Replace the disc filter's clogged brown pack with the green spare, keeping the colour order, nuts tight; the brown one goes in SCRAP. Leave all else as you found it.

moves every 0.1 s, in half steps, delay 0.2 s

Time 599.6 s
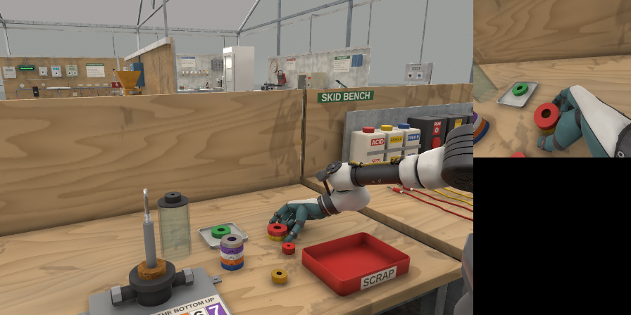C515 R528606456433567468457500590047t515503624i515588625m506543574r490540564l478539558e602537385

R527466507t501514499i501486499m500500497r500500497l501500497
R532456507t500499500i500502500m500500501r500500501l500500501
R527454493501498499500t500495500m500500502r500500502
R514454472501494499500l500500502
R493456442501490499500
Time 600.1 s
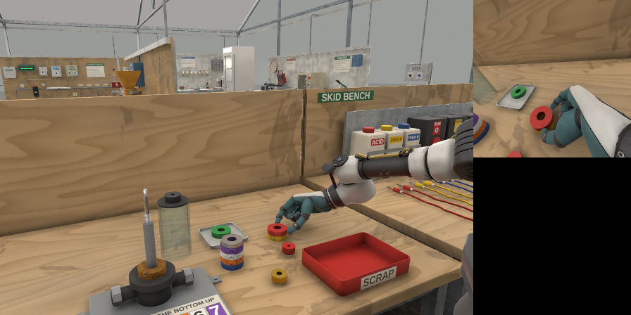C515 R534599458433567469457500590033t515513624i516580625m506543573r490540565l479539559e612531387

R475458421500486497500
R459464408500482497500
R447468406503480497500
R438474409503476497500
R434476411501474496500
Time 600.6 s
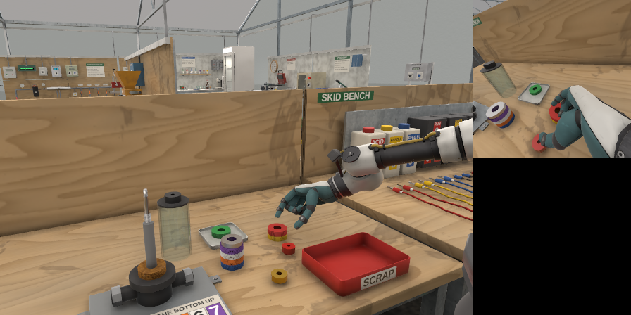C515 R530590440439569462447500585040t515509624i515585626m506543574r490540566l479539560e625522387

R428478416503470494500
R425480419506468494500
R418482423507466496500
R414484427504466496500
R408486433504466496500
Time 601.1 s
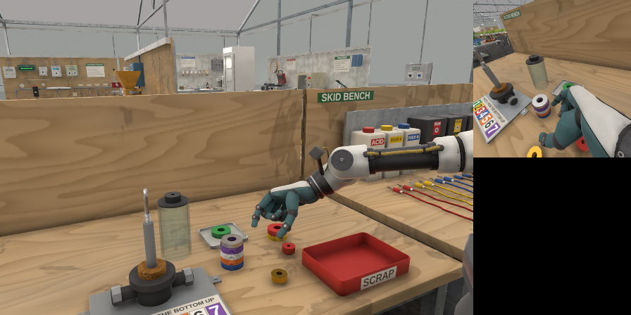C515 R513585418453573451427500568040t515509624i515585626m506543574r490540566l479539560e618535381

R406486439507466496500
R401488449507468496500
R400490458506472497500
R396492471504476499500
R393494482504478499500
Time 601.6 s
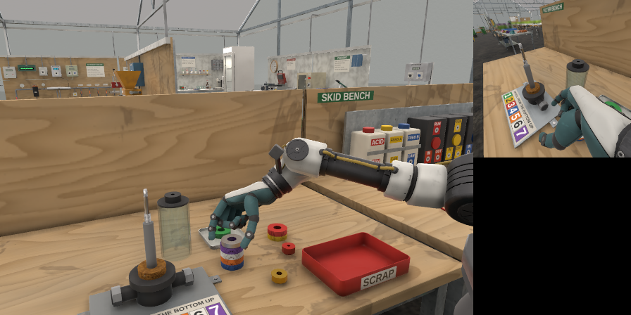C515 R489582402472577443410500544040t515509624i515585626m506543574r490540566l479539560e587549372

R400496495504482499500
R409498505504486499500
R432502511504492499500
R453504510503494500500
R473512496
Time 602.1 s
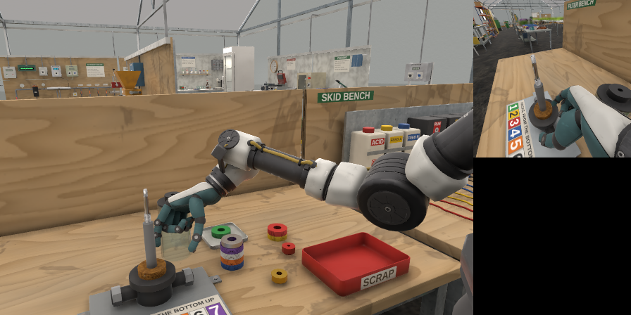C515 R465582399483579441404500528040t515509624i515585626m506543574r490540566l479539560e557543369

R486516480
R493524470
R493524470
R495520472
R497514480
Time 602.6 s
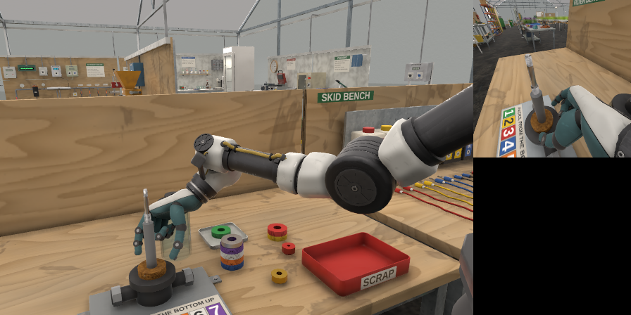C515 R457587397484580442403499525040t515509624i515585626m506543574r490540566l479539560e547538366

hold
hold
hold
Rt500513500i500489500
hold
